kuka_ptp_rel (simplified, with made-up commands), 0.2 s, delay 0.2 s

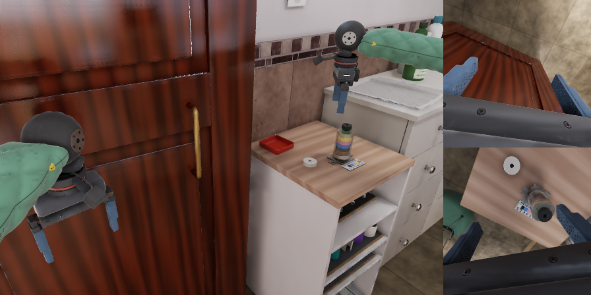R joints 133 64 -119 94 -72 99 -11, 738 -524 239, 0 1 -100, 61 -79 0, 110. L joints 112 55 -97 104 -76 97 -131, 751 313 171, 0 0 -100, 0 100 0, 110. Torso joints 443. Base. Camera 244 397 596, 67 -57 -47, -65 -76 -1

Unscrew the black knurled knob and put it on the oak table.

R: PTP_REL {A1 0.58, A2 0.93, A3 -0.72, A4 -1.22, A5 -0.56, A6 0.62, A7 13.46}
